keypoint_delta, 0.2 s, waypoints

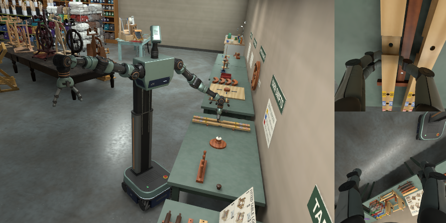R -546 574 1268, 0 100 0, 75 0 67, 126, tips 0 -75 146, 12 74 147, -12 74 147. L 592 1139 2210, 0 100 0, -26 0 -97, 30, tips 0 23 145, 12 -24 147, -12 -24 146. Base. Camera 1170, 2 43 90, 100 -5 0

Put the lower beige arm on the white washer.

R500500500500500500500500500 L500498500505499515497499485t500469485i500525491m500524491 B500500500
